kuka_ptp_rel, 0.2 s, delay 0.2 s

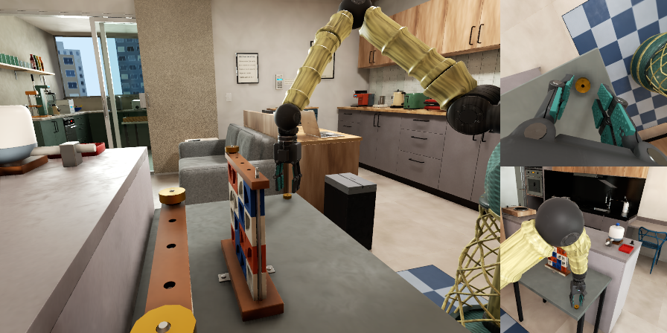R joints 165 43 -23 118 -52 -40 -22, 526 -581 51, 0 1 -100, -46 89 1, 45. Torso joints 497. Base. Camera 1145 105 350, -55 -80 -24, -82 57 -3

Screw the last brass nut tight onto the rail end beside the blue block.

PTP_REL {A1 -0.05, A2 -0.06, A3 0.06, A4 0.02, A5 0.00, A6 0.01, A7 0.07}
